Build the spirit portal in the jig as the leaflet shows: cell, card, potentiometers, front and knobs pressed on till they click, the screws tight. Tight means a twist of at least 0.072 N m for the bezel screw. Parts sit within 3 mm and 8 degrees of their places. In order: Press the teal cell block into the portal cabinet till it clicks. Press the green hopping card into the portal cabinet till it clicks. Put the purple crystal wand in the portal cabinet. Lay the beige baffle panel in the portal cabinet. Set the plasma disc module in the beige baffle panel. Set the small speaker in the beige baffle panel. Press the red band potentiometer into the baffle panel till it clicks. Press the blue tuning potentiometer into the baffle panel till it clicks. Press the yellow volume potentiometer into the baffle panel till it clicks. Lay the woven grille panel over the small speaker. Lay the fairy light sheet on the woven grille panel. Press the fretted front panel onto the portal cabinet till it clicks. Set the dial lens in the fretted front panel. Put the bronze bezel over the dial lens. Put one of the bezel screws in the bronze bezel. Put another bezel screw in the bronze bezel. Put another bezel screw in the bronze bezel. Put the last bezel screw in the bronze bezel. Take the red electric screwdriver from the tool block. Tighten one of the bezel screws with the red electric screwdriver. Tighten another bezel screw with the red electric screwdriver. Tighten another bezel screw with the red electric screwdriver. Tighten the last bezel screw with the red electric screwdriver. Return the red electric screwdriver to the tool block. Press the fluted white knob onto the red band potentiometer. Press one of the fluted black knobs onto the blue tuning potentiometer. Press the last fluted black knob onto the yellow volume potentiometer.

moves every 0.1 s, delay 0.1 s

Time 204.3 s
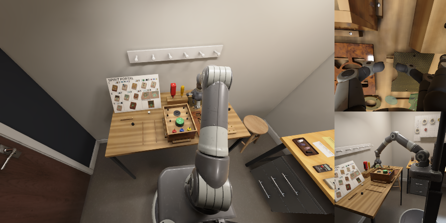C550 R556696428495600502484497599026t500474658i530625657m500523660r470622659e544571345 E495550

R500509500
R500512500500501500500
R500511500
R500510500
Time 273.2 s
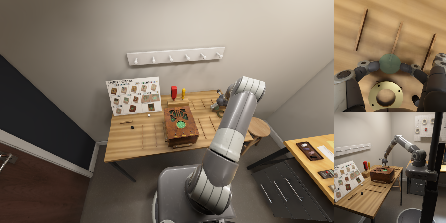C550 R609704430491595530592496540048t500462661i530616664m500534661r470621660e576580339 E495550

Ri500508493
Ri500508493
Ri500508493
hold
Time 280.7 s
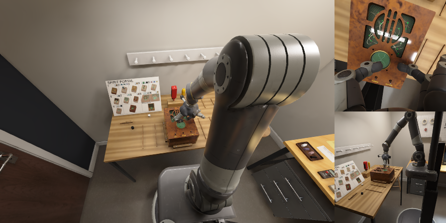C550 R529666366495600508593501537033t500470658i530625657m500527660r470625657e531528289 E495550

R546504524502507498500t500502500
R550506526502507498500t500505500i500499501m500498499r500499501
R551508527502507497500t500509498i500497503m500493496r500495504e514510527
R551510527502508497500t500501500i500499500m500497499r500500501e515512528
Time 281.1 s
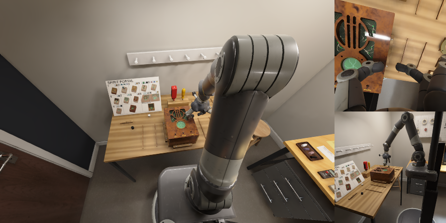C550 R550668377499599511596498528026t500474657i530625657m500523660r470624657e534531298 E495550

R551512527502508497500t500503498i500497502m500490497r500496504
R550514527502507497500t500497501i500502498m500503502r500503498
R550516527502508496500t500498501m500504502
R550519527502508496500
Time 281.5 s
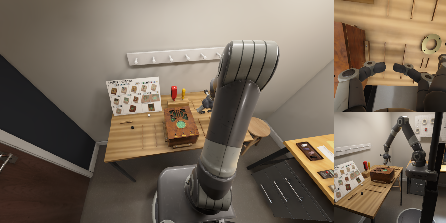C550 R572674389504599512599494516018t500476657i530623658m500518658r470623658e541538311 E495550

R549521527502507496500
R546522525502507497500
R542523523502507497500
R537522520502505497500
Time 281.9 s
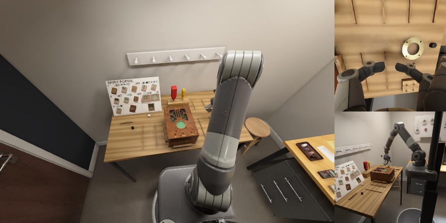C550 R593684400509599513599490505024t500475658i530625657m500523660r470625657e548549325 E495550

R531521517501504497500
R522520513501504498500
R515519509
R508516505501501499500
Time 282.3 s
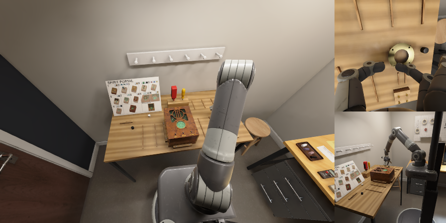C550 R606693407513598513599487498024t500475658i530625657m500523660r470625657e554560335 E495550

R503513502501501499500
hold
R500502500
R500500500
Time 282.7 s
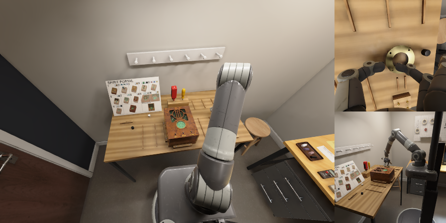C550 R607697408514598513599486497024t500475658i530625657m500523660r470625657e556564338 E495550

hold
hold
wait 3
R500504500
R500509500
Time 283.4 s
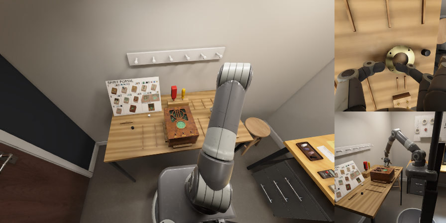C550 R607698408514598513599486497024t500475658i530625657m500523660r470625657e555564338 E495550

R500512500
R500511500
R500510500
R500509500
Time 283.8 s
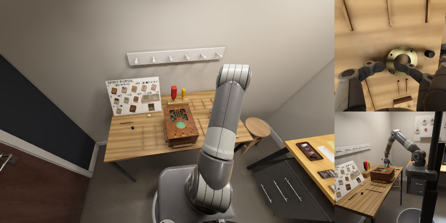C550 R607702408514598513599486497024t500475658i530625657m500523660r470625657e556567339 E495550

R500505500
hold
hold
hold
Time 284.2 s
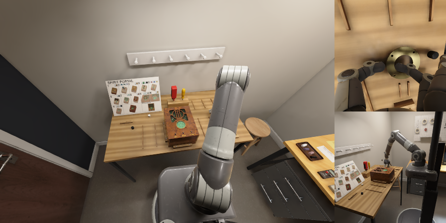C550 R607704408514598513599486497024t500475658i530625657m500523660r470625657e557568340 E495550

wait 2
R500498500
R500497499500498500500
R501497496500491500500
R501499494500485500500
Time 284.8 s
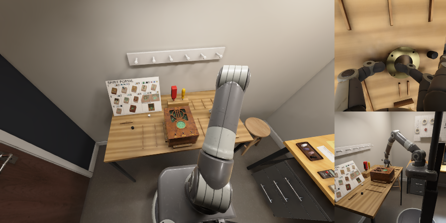C550 R607704408514598514599486498024t500475658i530625657m500523660r470625657e557567340 E495550

R501501496501488500500
R500504499
hold
hold
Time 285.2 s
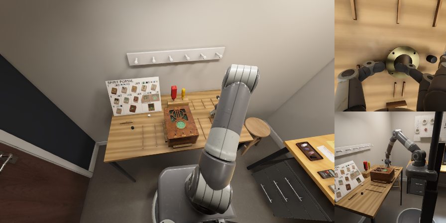C550 R607704406512598516598486514024t500475658i530625657m500523660r470625657e561566337 E495550

hold
hold
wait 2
Rt500506500m500495500
hold
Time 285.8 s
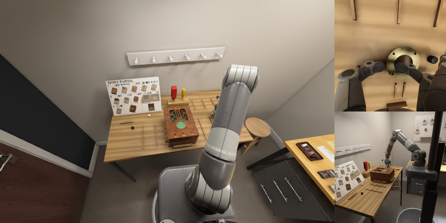C550 R607704407512598516598486514024t500475658i530625657m500523660r470625657e561566337 E495550

Rt500506500m500495500
Rt500504500m500495500
Rt500503500m500495500
Rt500502498i500498502m500492496r500499501
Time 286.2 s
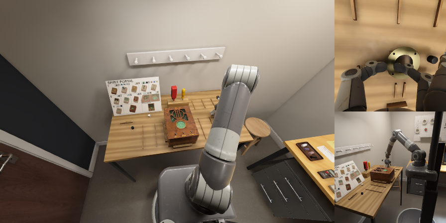C550 R607704407512598516598486514014t500480658i530625657m500518661r470625657e561566337 E495550

Rt500511492i500493506m500478486r500496503
Rt500520486m500467474r500493506
Rt500522484i500492506m500464471r500492507
Rt500524484i500492506m500462470r500492506
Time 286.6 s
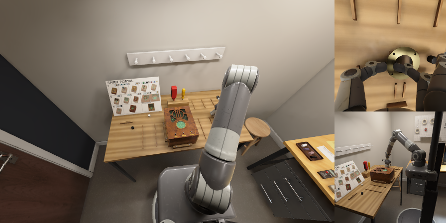C550 R607704407512598516598486514014t500480658i530619662m500517660r470620661e561566337 E495550

Ri500492506r500492506
Ri500492505m500463471r500492506
Rt500523484i500492505m500465473r500492505
Ri500515488r500514488
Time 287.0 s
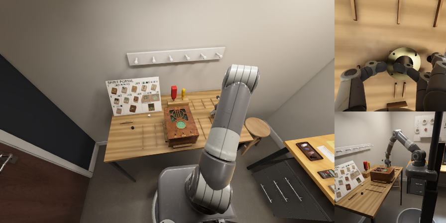C550 R607704407511598516598486514013t500480658i530609668m500517660r470611668e561566337 E495550

Ri500517487r500514489
Ri500516487r500517487
hold
hold
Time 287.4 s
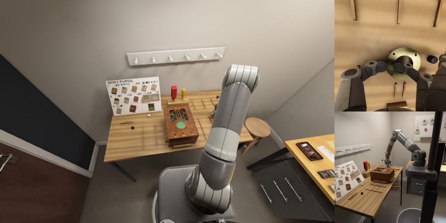C550 R607704407511598516598486514013t500480658i530624657m500517660r470625657e561566337 E495550

hold
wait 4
R500495500
R500489500
R500482500
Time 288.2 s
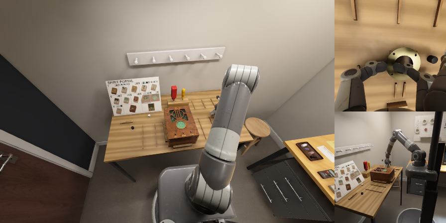C550 R607704406511598516598486514013t500480658i530626655m500517660r470625657e561566337 E495550

R500478500
R497473499
R493468496
R481467490
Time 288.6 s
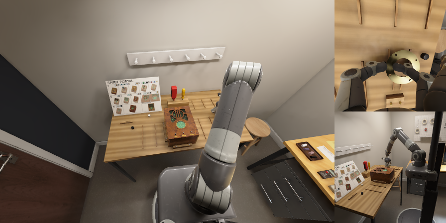C550 R607695406511598517598486513012t500480659i530626655m500516660r470625657e559560333 E495550

R467469484499500499500
R455474479
R448477476e469472473
R446480474e470474471
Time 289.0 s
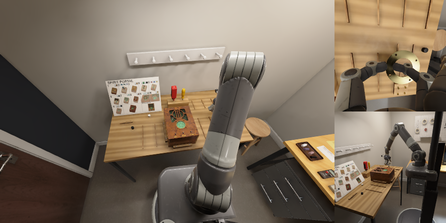C550 R594681400512598516598485514012t500480659i530626655m500516660r470625657e548548324 E495550

R445482473e469477471
R444484474498500499500e470480470
R443486473
R443487473
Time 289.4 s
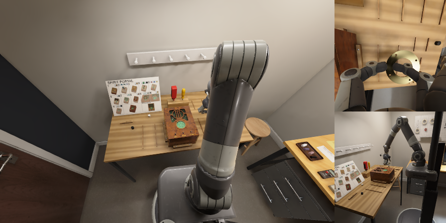C550 R570673388513598516598485514012t500480659i530626655m500516660r470625657e535537311 E495550

R444488473
R444489474
R444491474499500499500
R445492474
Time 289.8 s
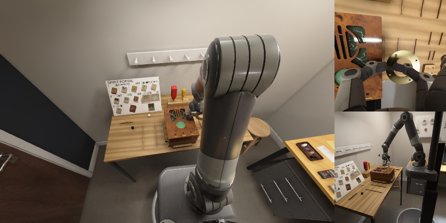C550 R546668376514598515598484514012t500480659i530626655m500516660r470625657e527530296 E495550

R447493474498500500500
R452496477498500500500
R458499481
R467504484
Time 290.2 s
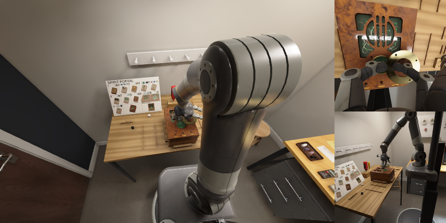C550 R523665365515598514598483514012t500480659i530626655m500516660r470625657e523528286 E495550

R475507488
R485510493
R493511497
R498508499
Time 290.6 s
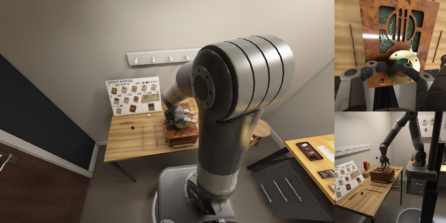C550 R511668360515598514598483514012t500480659i530626655m500516660r470625657e520528285 E495550

R500502500500500500500
hold
hold
hold
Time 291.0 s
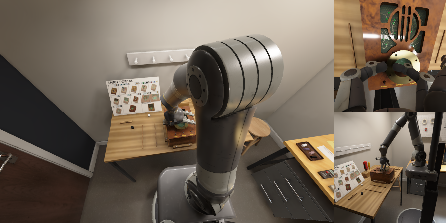C550 R511670359515598514598483514012t500480659i530626655m500516660r470625657e519528286 E495550

hold
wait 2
R501499499505492504500
R502499499510485509500
R503499498511485510500
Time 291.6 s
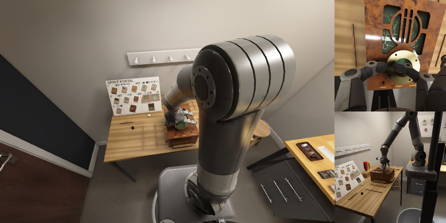C550 R511670359509598519597487521012t500480659i530626655m500516660r470625657e521528284 E495550

R502499499509488508500
R500499501505493505500
R500499501
hold
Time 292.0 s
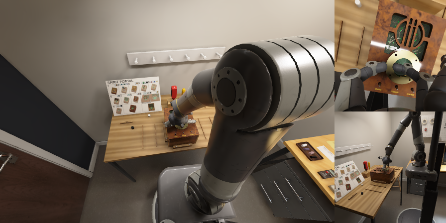C550 R511669359496595530594494534012t500480659i530626655m500516660r470625657e527526279 E495550

hold
hold
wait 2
R501499500500498500500
R501500500499496500500
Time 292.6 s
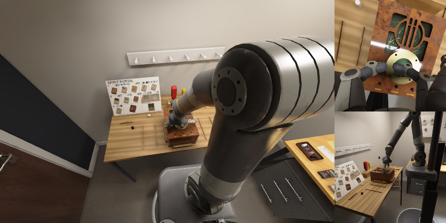C550 R511669360495595530594494534012t500480659i530626655m500516660r470625657e527526279 E495550

R501503499499497500500
R500506499
R500507500
R500505500
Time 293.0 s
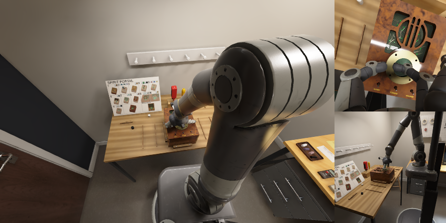C550 R511671359494596529593494537012t500480659i530626655m500516660r470625657e527526280 E495550

R500503500
hold
R500501500
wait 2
Rt500512493m500481489r500501499
Rt500500499m500499500r500501500
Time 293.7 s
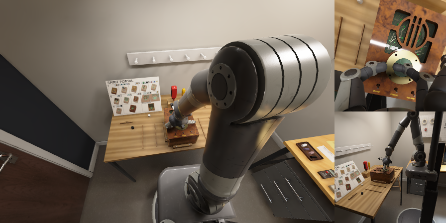C550 R511672359494596529593494537012t500480659i530626655m500516660r470624657e526527282 E495550

Rt500498500m500501500
Rt500497500m500503500
R500501500t500496500m500505500r500501499
Rt500494500m500507501
Rt500496499i500499501m500505500
hold
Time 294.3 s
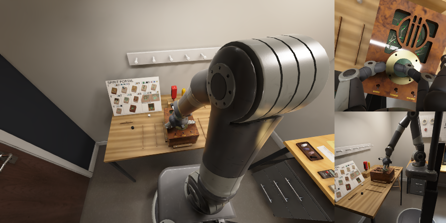C550 R511673359494596529593494537020t500477658i530626655m500520660r470623659e526527282 E495550

hold
Rt500501500i500499501r500502498
R500497500
R500491500
R500486500r500503497
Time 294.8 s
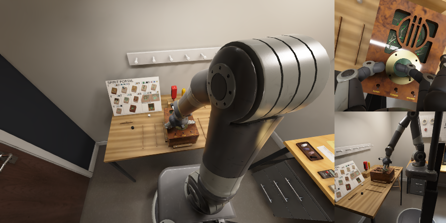C550 R511672359494596529593494537024t500475658i530625656m500523660r470622659e527526282 E495550

R501483500
R501486500
hold
hold
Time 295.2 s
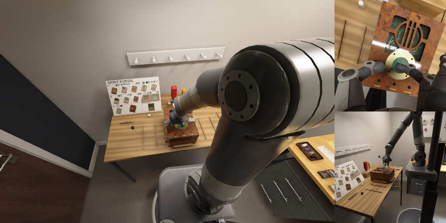C550 R511666359494595529593494537024t500475658i530625657m500523660r470622659e529525276 E495550

hold
hold
hold
hold
hold
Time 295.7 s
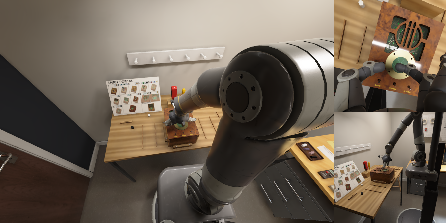C550 R511666359494596529593494537024t500475658i530625657m500523660r470622659e529525276 E495550

hold
R510500499499499500500t500505500m500495500r500503497
R521501499498498499500
R532501499497498499500t500501500m500499500
R540502499496497499500t500505497i500498502m500491495r500501499
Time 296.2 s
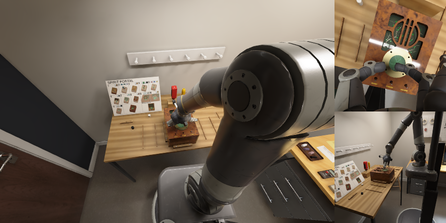C550 R516666359494596527592494539018t500478658i530624657m500520660r470622660e530525276 E495550

R549503499494496498500t500501500i500500501m500499500r500503497
R557504499494496497500t500504498i500498502m500492497r500502498
R561505499494495497500t500500501i500501499m500502502r500504496
R562507498493495496500m500502502r500505496
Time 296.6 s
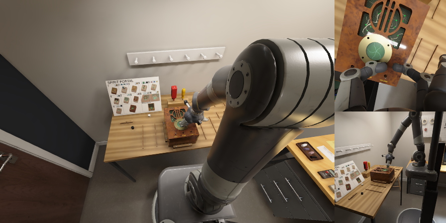C550 R537667359495598520590495544011t500481657i530624657m500515658r470620661e532526279 E495550

R561509498493496496500
R560511498494495496500
R561513498494495496500
R562514498494496495500
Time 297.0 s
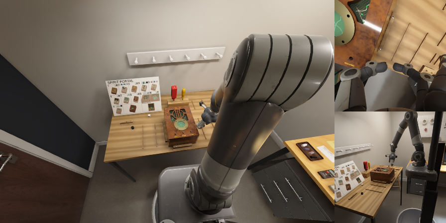C550 R564671358499599510586496551013t500481657i530625657m500517660r470624657e536529291 E495550

R560517498494496495500
R559519498494495496500
R557520498494496496500
R554521499495496495500
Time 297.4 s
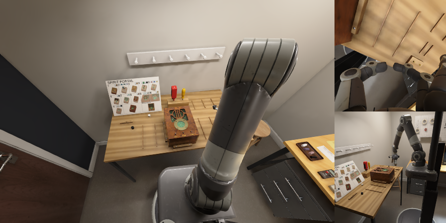C550 R591678357503600501582497558013t500481657i530625656m500517660r470625657e544536307 E495550

R546521499496496496500
R539520499497497496500
R530519499498498497500
R521519500498499498500
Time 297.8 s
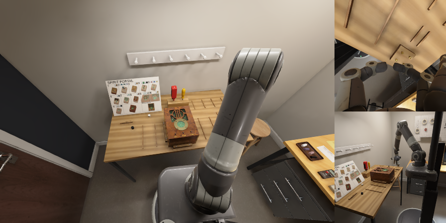C550 R612688356508599494578497562013t500481657i530625656m500517660r470625657e554545319 E495550

R512516500499499498500
R505513500
R501507499
hold
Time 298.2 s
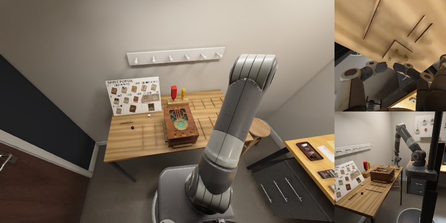C550 R618695356510599492577497563013t500481657i530625656m500517660r470625657e558551325 E495550

hold
hold
hold
hold
R500505500
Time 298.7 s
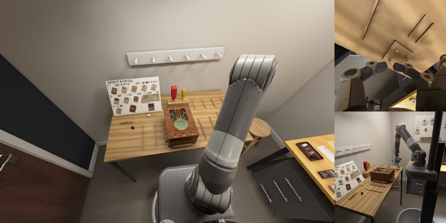C550 R618696356511599492577497563013t500481657i530625656m500517660r470625657e559551325 E495550

R500511500
R501512500
R500510500
R499505500
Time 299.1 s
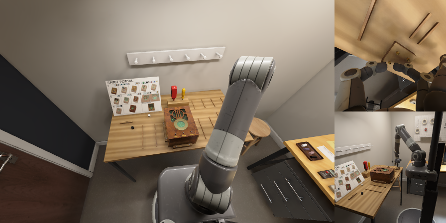C550 R619700356511599492577497563013t500481657i530625656m500517660r470625657e560553327 E495550

hold
R500500500
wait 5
Rt500505501m500495500
hold
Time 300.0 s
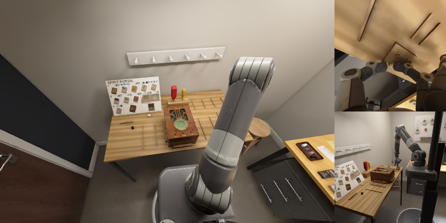C550 R618701356511599492577497563013t500481657i530625656m500517660r470625657e560554327 E495550

Rm500495500
Rt500504500m500495500
Rt500504500m500495500
Rt500504500m500495500
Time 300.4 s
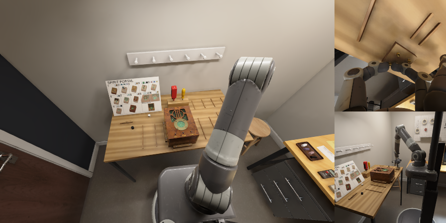C550 R618701356511599492577497563002t500486658i530625656m500511660r470625657e560554327 E495550

Rt500500499i500499501m500498499r500499501
Rt500502497i500496504m500495496r500496504
Ri500493506r500493506
Rt500504497i500493506m500494497r500492507
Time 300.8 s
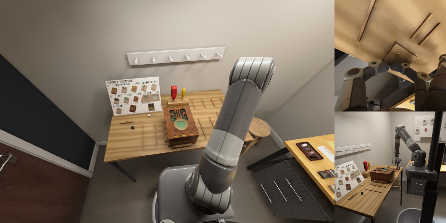C550 R618701356511599492577497563001t500485658i530623658m500510660r470624658e560554327 E495550

Ri500492506r500491507
Ri500504497r500501499
Rt500504498i500504497r500501499
Ri500504497
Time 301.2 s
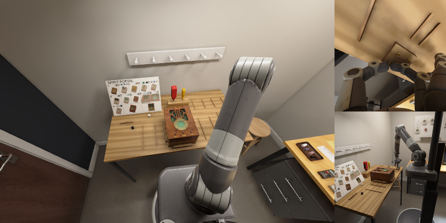C550 R619701356511599492577497563001t500485658i530619662m500510660r470615665e560554327 E495550

Ri500501499r500503498
Ri500501499
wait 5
R500494500
R500488500
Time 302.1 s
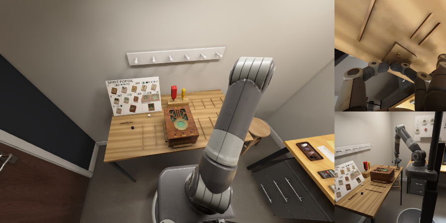C550 R619701356511599492577497563001t500485658i530622659m500510660r470619662e560554327 E495550

R499481500
R497477500
R489474499
R478473499
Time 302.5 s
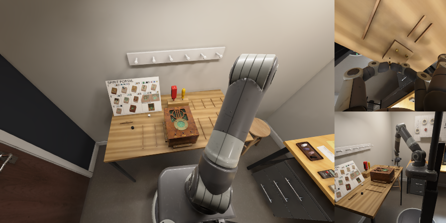C550 R618693356511599492577496563001t500486658i530622659m500510660r470619662e557550324 E495550

R466474500
R457476500
R450479499
R446481499
